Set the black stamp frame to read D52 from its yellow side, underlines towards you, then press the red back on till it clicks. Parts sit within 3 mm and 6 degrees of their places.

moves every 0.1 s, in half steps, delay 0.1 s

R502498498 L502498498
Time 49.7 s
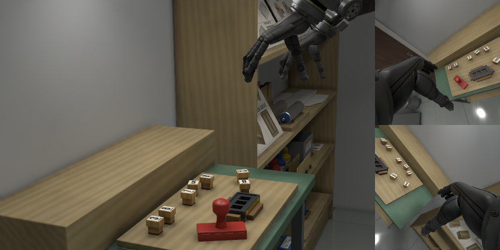C514 R574560612500600500401500517080t513490603i518589604m503590605r489590602l476588586e666507638 L541543508500600500599500483081t513510603i518411604m503410605r489410602l476412586e601499437

B503502499
B511507497
B523514494
L495504495 B535521492
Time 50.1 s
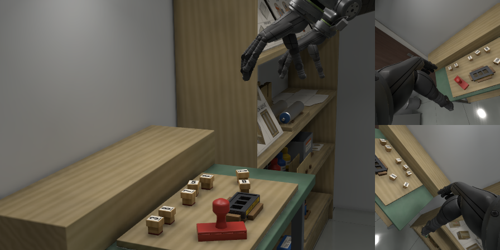C514 R571559612500600499402500518080t513490603i518589604m503590605r489590602l476588586e662506636 L537542508500600500598500483081t513510603i518411604m503410605r489410602l476412586e595499436

L491506494 B544527490
B550531488
R500500498 B554533486
B556534486
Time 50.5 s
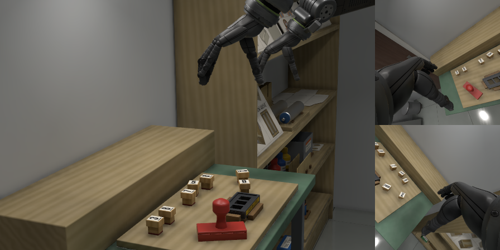C514 R551560606500600500402501521080t513490603i518589604m503590605r489590602l476588586e645506628 L514543504500600500598500479081t513510603i518411604m503410605r489410602l476412586e571499430

B554533487
B549530488
B541525490
B532519492
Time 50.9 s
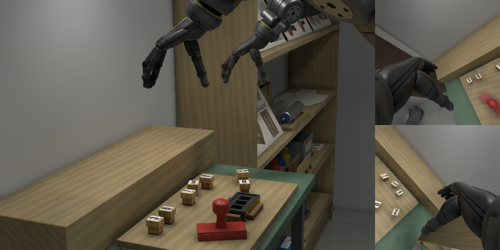C514 R532560602501600500403501524080t513490603i518589604m503590605r489590602l476588586e627507621 L491543500501600500597499476081t513510603i518411604m503410605r489410602l476412586e546499425

B521513495
hold
hold
hold
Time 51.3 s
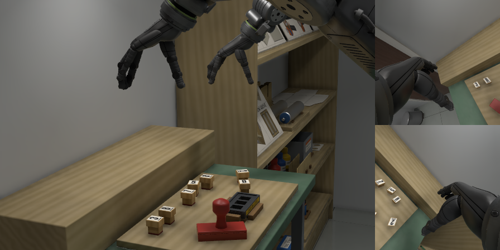C514 R527560601500600500403501525080t513490603i518589604m503590605r489590602l476588586e622507619 L485543500500600500597500475081t513510603i518411604m503410605r489410602l476412586e540499424

hold
hold
hold
hold
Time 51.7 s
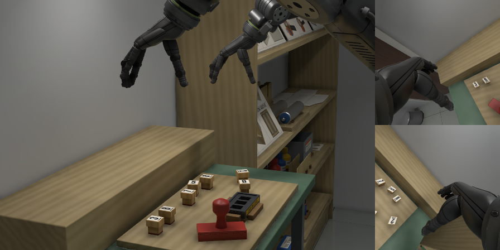C514 R527560601500600499403501525080t513490603i518589604m503590605r489590602l476588586e622507619 L485543500500600500597500475081t513510603i518411604m503410605r489410602l476412586e540499424

hold
hold
hold
hold
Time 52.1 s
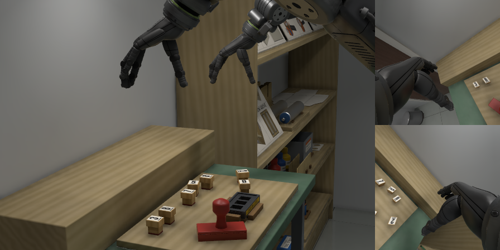C514 R528560601500600499403500525080t513490603i518589604m503590605r489590602l476588586e622507619 L486543500500600500597500475081t513510603i518411604m503410605r489410602l476412586e540499424

hold
hold
Ri501500500r500493501l500499501
Rm501500500r500468497l501483506
